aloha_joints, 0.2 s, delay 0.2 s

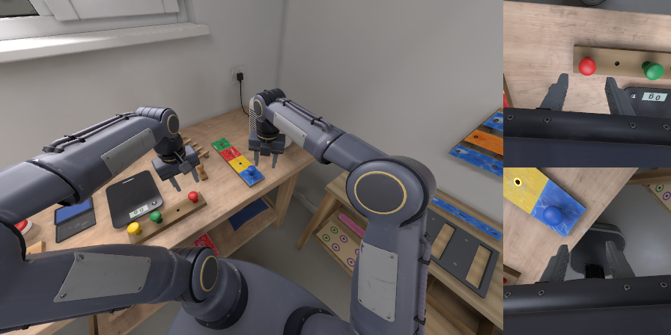R joints -42 53 13 54 -23 89 -139, 447 152 138, 0 -1 -100, 23 -97 1, 50. L joints 18 -18 1 114 -19 78 46, 262 352 141, 0 0 -100, -86 51 -1, 50. Torso joints 443. Base. Camera 44 33 576, 62 26 -74, 39 -92 0
[0.306, -0.311, 0.026, 1.992, -0.331, 1.366, 0.803, 0.45, -0.726, 0.932, 0.223, 0.950, -0.402, 1.561, -2.424, 0.46, 0.443, 0.000, 0.000, 0.000]

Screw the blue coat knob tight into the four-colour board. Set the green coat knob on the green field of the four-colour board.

[0.492, -0.479, -0.215, 2.079, -0.378, 1.316, 0.853, 0.45, -0.762, 1.178, 0.294, 0.643, -0.484, 1.628, -2.856, 0.46, 0.443, 0.000, 0.000, 0.000]
